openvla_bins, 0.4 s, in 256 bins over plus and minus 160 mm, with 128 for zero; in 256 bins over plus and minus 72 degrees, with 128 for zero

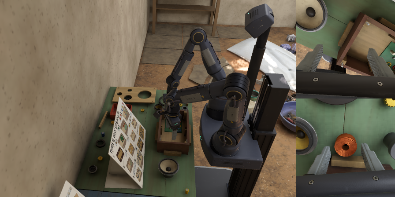R 151 73 1808, 0 79 61, 100 -5 7, 56. L 120 174 1423, -1 78 62, -29 -60 75, 82. Base. Camera 1209, 1 -79 -61

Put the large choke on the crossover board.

128 140 138 128 128 128 129 128 128 128 128 128 128 190 128 128 128
